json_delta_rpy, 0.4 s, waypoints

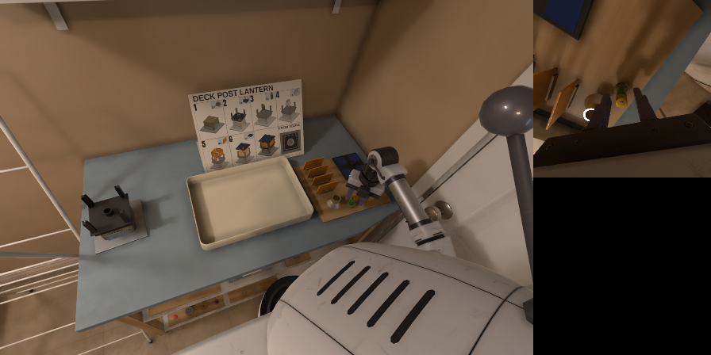R 520 -408 47, 0 0 -100, -71 -71 0, 40. Base. Camera 206 117 789, 54 -27 -80, -34 -93 9

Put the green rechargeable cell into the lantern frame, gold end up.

{"arm": {"position": {"x": 0.3, "y": -0.3, "z": -0.4}, "rotation": {"roll": 0.2, "pitch": 0.3, "yaw": 0.0}, "grip": 0.00}, "base": {"forward": 0.1, "left": 0.4, "turn_left": 0.0}}
